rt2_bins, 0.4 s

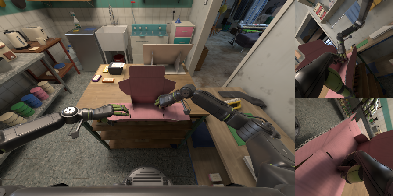R 507 -117 17, 34 -6 -94, -5 100 -8, 14, tips 14 43 122, 23 54 119, 4 90 125, -13 91 122, -27 83 109. L 375 156 77, 13 -55 -82, -24 79 -57, 96, tips 15 12 123, 21 -106 124, 4 -106 125, -13 -107 121, -28 -105 102. Base. Head 0 48. Camera 94 1 564, 67 0 -74, 0 -100 0

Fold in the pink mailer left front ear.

0 128 128 128 128 128 128 255 128 128 128 128 128 128 128 128 128 128 128 128 128 128 128 132 121 124 128 129 126 0 128 128 128 128 128 128 128 128 128 128 128 128 128 128 128 128 128 128 128 128
